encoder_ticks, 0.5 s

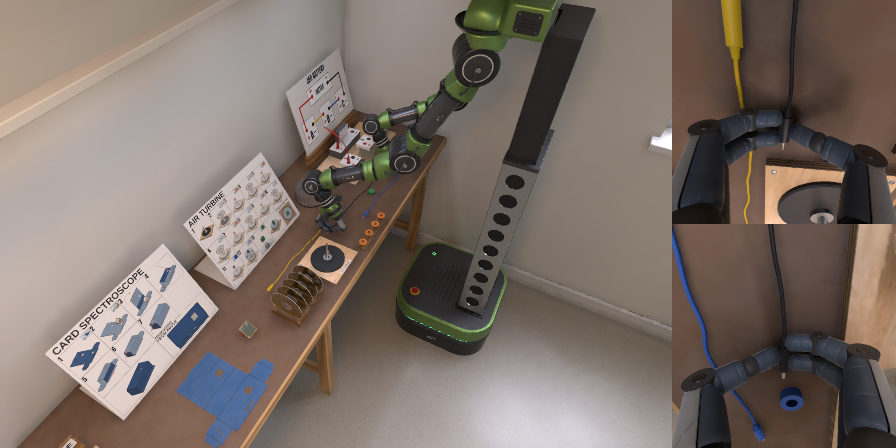R joints -28 17 57 19 -106 30, 427 -4 821, 4 0 -100, 100 -5 4, 5, tips 0 -12 126, 12 10 129, -12 10 130. L joints 23 19 53 -15 -107 -25, 455 410 822, 3 0 -100, -100 2 -3, 6, tips 0 13 127, 12 -10 130, -12 -10 130. Torso joints 791. Base. Camera -162 1421 2138, 34 -59 -73, -87 -48 -2
1734,2236,2691,2263,843,2390,5,0,-12,126,12,10,129,-12,10,130,2313,2269,2646,1872,835,1769,6,0,13,127,12,-10,130,-12,-10,130,791,0,0,2048

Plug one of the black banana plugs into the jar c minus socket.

1727,2218,2785,2275,774,2424,0,0,-5,122,12,3,126,-12,3,127,2310,2221,2787,1875,761,1748,0,0,6,123,12,-4,126,-12,-4,126,791,0,0,2048
